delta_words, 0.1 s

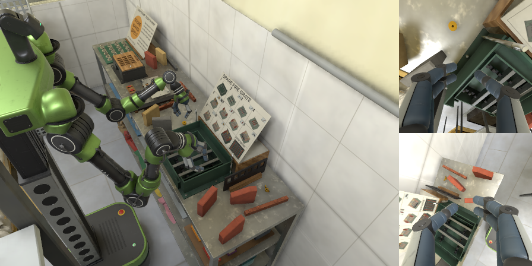R 17 871 701, 50 87 -2, -52 28 -81, 27, tips 0 -22 145, 12 22 147, -12 22 147. L -91 1095 1234, 0 100 -8, 86 -4 -51, 32, tips 0 25 146, 12 -24 147, -12 -24 147. Base. Camera 1247, 1 71 70, 100 -1 0

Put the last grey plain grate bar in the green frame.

R right 0 tipaway 0 close 1t500501500i500501499m500501499 L left 12 up 3 away 74 tipaway 2 ccw 12 tipright 3 open 1t500500500i500500500m500500500 B500500500
